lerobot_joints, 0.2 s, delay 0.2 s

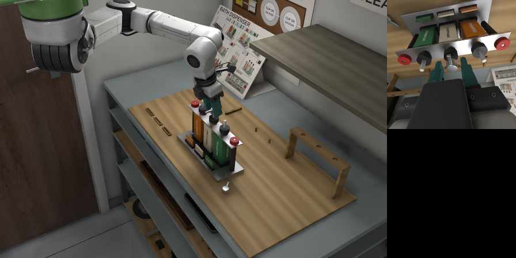R joints -51 82 96 115 -66 -82 113, 765 -46 203, 26 1 -97, -2 100 0, 38. Torso joints 570. Base. Camera 154 -934 950, 41 68 -61, 86 -51 0
{"j1.pos": -50.8, "j2.pos": 81.7, "j3.pos": 96.1, "j4.pos": 115.2, "j5.pos": -65.8, "j6.pos": -82.2, "j7.pos": 112.7, "grip.pos": 41, "t1.pos": 569.5, "forward.pos": 0.0, "left.pos": 0.0, "turn_left.pos": 0.0}

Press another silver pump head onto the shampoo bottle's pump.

{"j1.pos": -51.6, "j2.pos": 83.7, "j3.pos": 92.1, "j4.pos": 115.6, "j5.pos": -69.5, "j6.pos": -84.7, "j7.pos": 114.2, "grip.pos": 49, "t1.pos": 569.8, "forward.pos": 0.1, "left.pos": 0.0, "turn_left.pos": 0.0}
